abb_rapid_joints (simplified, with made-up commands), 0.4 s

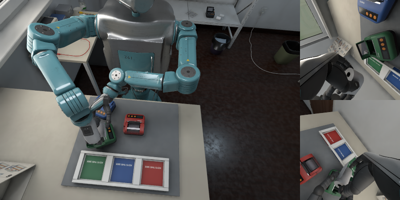R joints 124 15 -118 65 117 -73 31, 574 -101 212, -45 -6 -89, 87 21 -45, 43, tips 15 7 124, 15 86 125, 6 44 74. L joints 100 4 -97 102 26 -68 3, 549 -106 195, 89 19 -42, -12 97 19, 36, tips 15 -19 124, 21 -71 125, 4 -71 126. Torso joints 270. Base. Camera 789 97 830, -52 0 -85, -7 100 4
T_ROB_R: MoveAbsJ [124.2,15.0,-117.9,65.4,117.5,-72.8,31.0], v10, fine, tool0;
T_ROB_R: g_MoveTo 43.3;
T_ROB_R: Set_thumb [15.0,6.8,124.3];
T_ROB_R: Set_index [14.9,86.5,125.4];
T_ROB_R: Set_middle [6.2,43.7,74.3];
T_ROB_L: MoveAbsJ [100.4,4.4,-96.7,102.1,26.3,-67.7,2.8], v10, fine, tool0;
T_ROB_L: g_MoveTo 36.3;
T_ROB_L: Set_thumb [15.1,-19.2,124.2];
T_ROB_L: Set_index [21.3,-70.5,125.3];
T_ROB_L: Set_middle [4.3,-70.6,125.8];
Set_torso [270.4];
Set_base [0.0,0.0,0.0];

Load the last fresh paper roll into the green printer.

T_ROB_R: MoveAbsJ [124.0,15.5,-118.1,66.8,117.0,-72.0,31.6], v20, fine, tool0;
T_ROB_R: g_MoveTo 34.2;
T_ROB_R: Set_thumb [15.0,11.8,124.3];
T_ROB_R: Set_index [14.9,80.1,125.4];
T_ROB_R: Set_middle [6.3,43.9,74.0];
T_ROB_L: MoveAbsJ [100.5,4.4,-96.7,102.2,26.3,-67.7,2.9], v10, fine, tool0;
T_ROB_L: g_MoveTo 21.3;
T_ROB_L: Set_thumb [15.8,-28.5,123.5];
T_ROB_L: Set_index [20.4,-66.0,124.3];
T_ROB_L: Set_middle [3.8,-65.7,124.4];
Set_base [-0.1,0.1,0.0];
